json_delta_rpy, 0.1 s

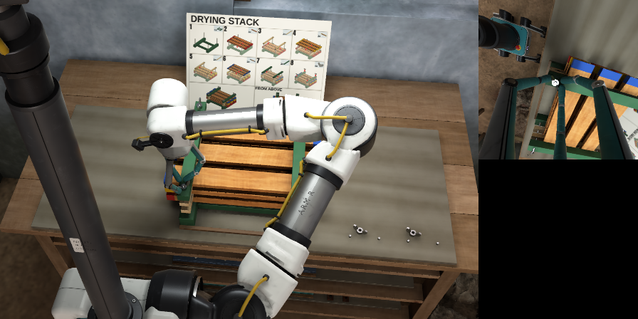R 441 -20 178, 0 -1 -100, 97 -22 0, 19, tips 0 -22 200, 11 6 198, -4 12 196. Base. Camera -296 -253 1302, 59 7 -81, 10 -99 -1

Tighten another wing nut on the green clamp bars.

{"arm": {"position": {"x": 0.8, "y": 0.0, "z": 0.1}, "rotation": {"roll": -0.2, "pitch": 0.3, "yaw": -0.7}, "grip": 0.02}}
